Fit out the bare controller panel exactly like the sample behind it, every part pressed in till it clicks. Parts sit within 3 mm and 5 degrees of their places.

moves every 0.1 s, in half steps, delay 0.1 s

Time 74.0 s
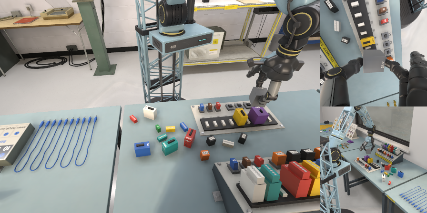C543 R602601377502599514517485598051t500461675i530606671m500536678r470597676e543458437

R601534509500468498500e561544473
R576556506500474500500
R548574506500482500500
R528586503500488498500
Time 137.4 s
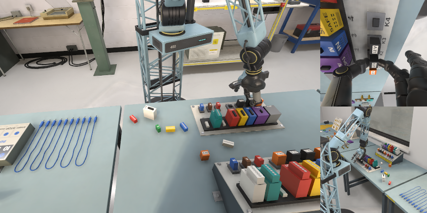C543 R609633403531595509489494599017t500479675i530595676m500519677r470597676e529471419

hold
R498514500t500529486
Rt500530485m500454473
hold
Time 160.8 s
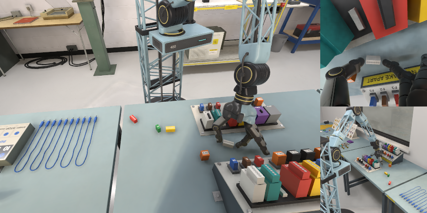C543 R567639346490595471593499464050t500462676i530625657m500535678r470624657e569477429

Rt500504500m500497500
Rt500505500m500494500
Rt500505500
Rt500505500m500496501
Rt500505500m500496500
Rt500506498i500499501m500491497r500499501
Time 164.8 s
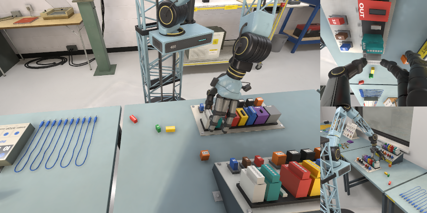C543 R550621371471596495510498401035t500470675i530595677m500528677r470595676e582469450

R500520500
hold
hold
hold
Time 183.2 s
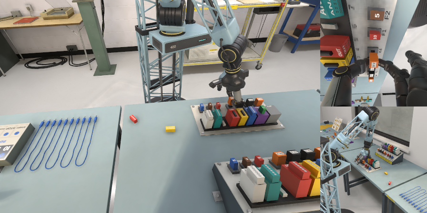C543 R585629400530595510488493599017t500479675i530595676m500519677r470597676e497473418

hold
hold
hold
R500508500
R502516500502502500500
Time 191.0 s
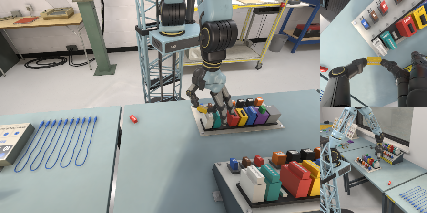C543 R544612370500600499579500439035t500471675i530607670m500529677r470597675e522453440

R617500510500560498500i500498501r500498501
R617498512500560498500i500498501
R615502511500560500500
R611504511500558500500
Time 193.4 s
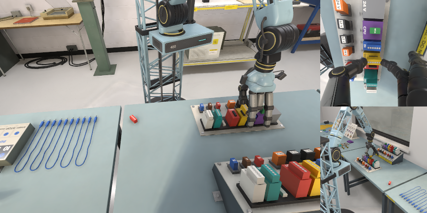C543 R588618374500600499510499400035t500471675i530602674m500529677r470595676e557460442

R498506502498500498500
R498506502
R498506502498502498500
R500510500
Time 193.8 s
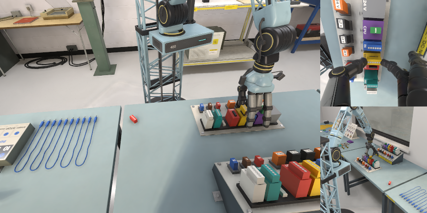C543 R588619375501600498509498400035t500471675i530602674m500529677r470595676e556460442

R500514500
R500516500
R500518500
R500518500
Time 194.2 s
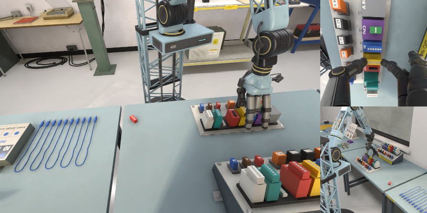C543 R588621375501600498509498400035t500471675i530602674m500529677r470595676e557461441

R500518500
hold
R500516500
Rt500529488i500498501m500456479
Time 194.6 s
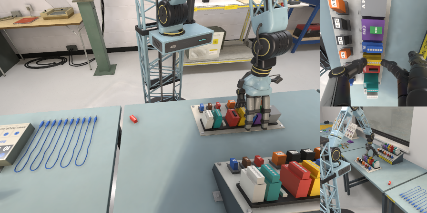C543 R588622375501600498509497400035t500471675i530601674m500529677r470595676e557461440

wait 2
R500510500t500515495i500500499m500475492
R498506500t500500501i500501500m500499500
R498506500t500499500m500500501
R500504500m500501500
R500500500i500499500
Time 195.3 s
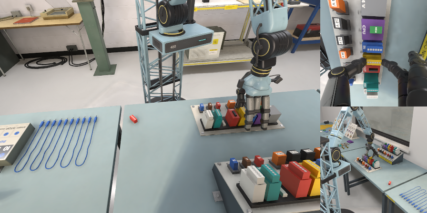C543 R587623375501600498509498400039t500469675i530602674m500531678r470595676e557461440

R500490500t500500499
R498474500t500495500i500502499m500504500r500502499
R490458500500498500500t500491500i500513492m500507500r500516492
R456454504500494500500t500491501i500517488m500507500r500520489
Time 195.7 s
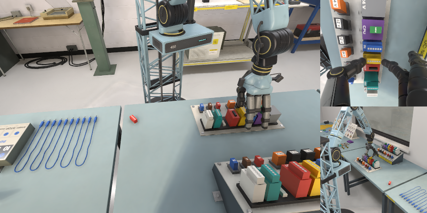C543 R587620375501600498509498400044t500466675i530603673m500534678r470596676e557460441

R416464506500488500500t500495501i500515489m500503500r500516490
R386478507502484500500i500511491r500510492
R374490508502482500500i500508494r500509492
R370500510502480502500r500509493
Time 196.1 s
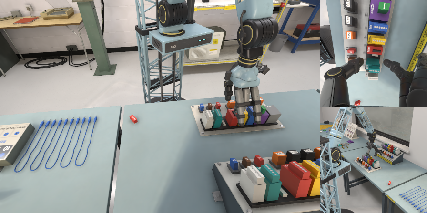C543 R570613376502600498518498402055t500460676i530621660m500538678r470616664e546454445

R368504508500480502500r500507495
R368506508500482502500i500501499
R368508510502482502500i500501499
R368510510502482502500r500501499
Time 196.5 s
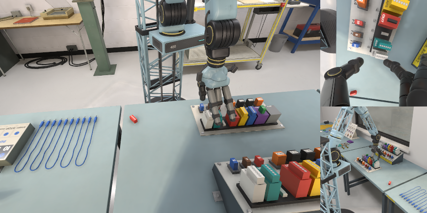C543 R544614377501600498531498405055t500460676i530624658m500538678r470623658e532451445

R370512508500482500500
R372516508500482500500
R370518508500482502500
R372522508502480502500
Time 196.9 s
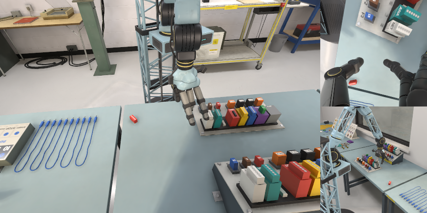C543 R518617379502600498543498410055t500460676i530625657m500538678r470623659e517450444

R372524510500480502500
R372526508500482502500
R372528508500482502500
R376530508500482500500
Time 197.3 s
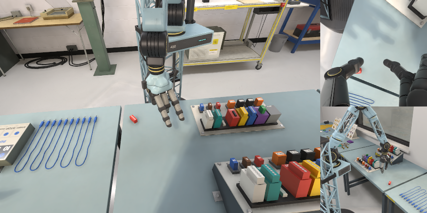C543 R492622381501600499555499417055t500460676i530625657m500538678r470623659e502453441

R380530508500484500500
R400530509500486502500
R424526504500490502500
R450522502500492502500
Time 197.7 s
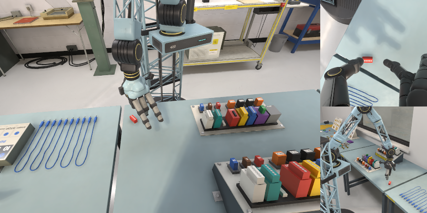C543 R470628382501600500564499423055t500460676i530625657m500538678r470623659e486458438

R466518502
R482516501
R492512500
R498510500
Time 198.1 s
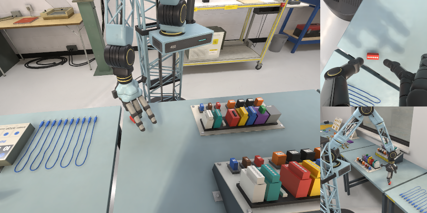C543 R463631382501600500566499425055t500460676i530625657m500538678r470623659e480461437

R500508500498498500500
R502506500
R500504502500500500500
hold
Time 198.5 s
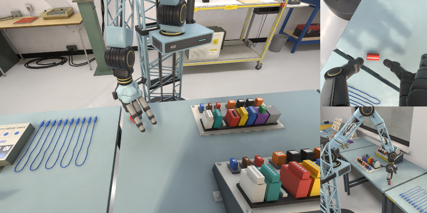C543 R463633382501600499567499426055t500460676i530625657m500538678r470623659e479462436

hold
hold
R500508500t500502500m500499500
R500520500m500497500r500502498
R500528500t500510498i500495504m500486497r500499501
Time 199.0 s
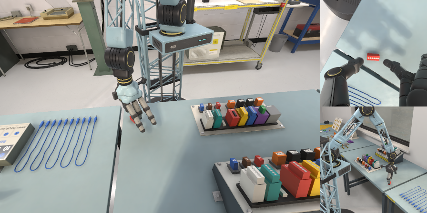C543 R463634382501600499566499425055t500460676i530625657m500538678r470623659e479463435

R500528500t500502500i500500499m500498500r500502498
R500520502i500501499
R500512502
Rr500503497
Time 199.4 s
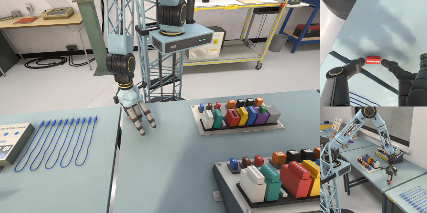C543 R463639382501600499566499425045t500464676i530623658m500533677r470622659e478466432

hold
Rt500499500
Rr500504496
hold
Rt500504500m500497500r500503497
Rt500505500m500496500
Rt500505500m500496500
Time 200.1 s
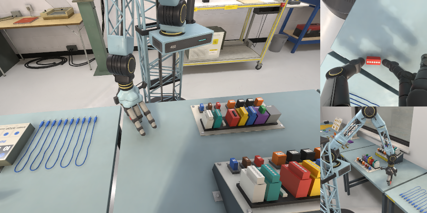C543 R463639382501600499566499425046t500464676i530625657m500533678r470622660e478466431

Rt500505500m500496500r500503497
Rt500505500m500496500
Rt500505499i500499501m500493499r500503497
Rt500517494i500494505m500474491r500500499
Rt500528488i500493506m500458480r500497502
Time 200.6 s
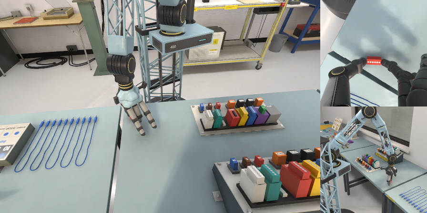C543 R463639382501600499566499425038t500469676i530624657m500530678r470620661e478466431

R502488500t500531487i500492506m500454477r500494504
R504466500t500531487i500492506m500454477r500495504
R526448497500504500500i500492506r500497502
R566444495500512500500i500492505
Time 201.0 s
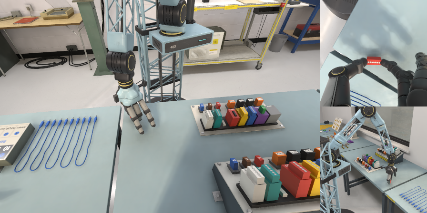C543 R463635382500600499566499425035t500471675i530614665m500529677r470610669e479464433

R604452491500518500500t500530488i500492505r500499501
R626460490500520500500i500492505r500497502
R630466490500520500500i500492505r500496502
R634470490502520500500i500492504m500454478r500498501
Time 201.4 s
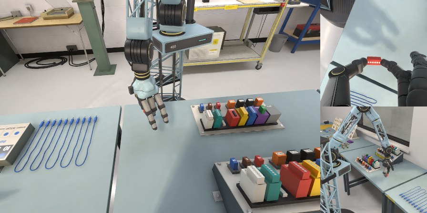C543 R484626381500600498557499418035t500471675i530604672m500529677r470608670e493457437

R636470489502520500500i500493503r500498501
R634470488500520500500t500529488i500495502r500496502
R634470488500520500500
R634472488500520498500i500498501m500455478r500496502
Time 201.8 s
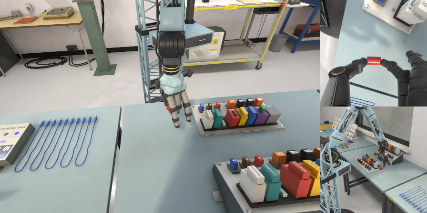C543 R511620379500600499544499410035t500471675i530596675m500529677r470603673e511453440

R636472489500520498500r500496502
R634470490500520500500
R634470490500520500500r500497501
R636470487500520498500
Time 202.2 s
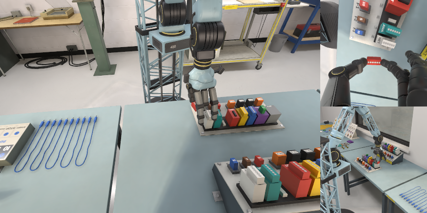C543 R538614377499600499531499405035t500471675i530595676m500529677r470599675e527451444

R632474488500520498500r500497501
R630476488500520500500
R618488490500518500500
R594502494500514498500
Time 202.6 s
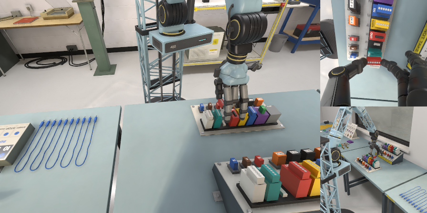C543 R565609374499600499517499401035t500471675i530595676m500529677r470596676e541452447

R564518495500510498500
R540526496500506498500
R524530497500504500500
R512530497
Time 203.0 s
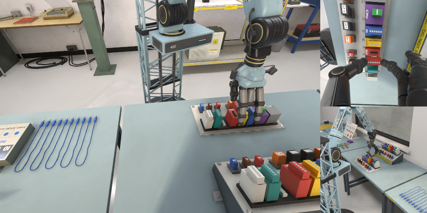C543 R577612374500600499510499401035t500471675i530595676m500529677r470596676e550455445

R504524498
R500516500
R498508500
hold
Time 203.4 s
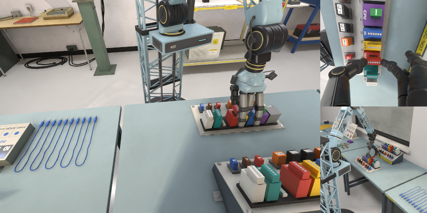C543 R578617373500600499510499400035t500471675i530595676m500529677r470596676e552458442

R500504500
hold
R500502502
hold
